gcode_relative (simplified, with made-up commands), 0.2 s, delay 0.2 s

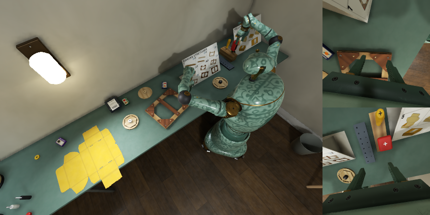R 472 -498 1050, 0 0 -100, -20 -98 0, 66. L 512 189 932, 0 0 -100, -99 12 0, 59. Base. Camera 1 850 1999, 43 -29 -86, -68 -73 -9

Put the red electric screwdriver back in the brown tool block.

M2
